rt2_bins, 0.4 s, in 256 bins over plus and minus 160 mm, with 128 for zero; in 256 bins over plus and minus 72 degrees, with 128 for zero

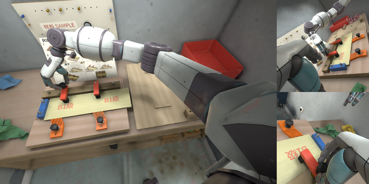R 732 146 132, 1 0 -100, -23 97 0, 27, tips 22 35 153, 33 82 155, 9 82 154. L 636 511 241, 9 -33 -94, -22 91 -34, 119, tips 21 14 152, 30 -130 154, 6 -130 154. Base. Head -27 54. Camera 144 -34 654, 53 -27 -81, -46 -89 0

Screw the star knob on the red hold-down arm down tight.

0 128 127 127 127 128 109 239 129 144 123 127 118 126 128 118 125 128 128 128 128 128 128 0 128 128 128 128 128 128 128 128 128 128 128 128 128 128
